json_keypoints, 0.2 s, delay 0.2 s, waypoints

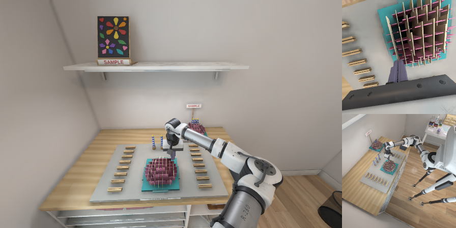R 725 -32 102, 0 0 -100, 0 100 0, 0. Base. Camera 261 -3 656, 87 -3 -49, -4 -100 0
{"arm": {"points": [725.1, -31.6, 221.9, 724.9, -41.8, 101.9, 724.9, -21.5, 101.9]}, "base": [0.0, 0.0, 0.000]}

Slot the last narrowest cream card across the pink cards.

{"arm": {"points": [727.1, -31.8, 197.9, 726.9, -41.7, 77.9, 726.9, -21.7, 77.9]}, "base": [0.1, 0.1, 0.000]}
